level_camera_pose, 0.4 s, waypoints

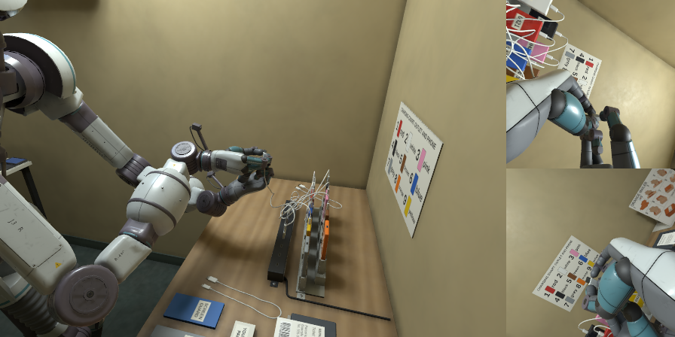R 49 351 820, 90 2 44, 44 0 -90, 9, tips 24 37 133, 26 78 135, 9 56 79. L 43 374 820, 33 -85 -41, -91 -19 -36, 0, tips 21 -44 153, 25 -67 156, 9 -56 79. Base. Camera 718, 1 44 90, 100 -2 0
R512588455590502544544500410009t500500500i500500500m500500500 L511593455533415459409481464000t500500500i500500500m500500500 B500500500

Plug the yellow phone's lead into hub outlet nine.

R506586449590502544544500410009i499501500m500499510 L511594455533417456409483463000t502485495i503517494
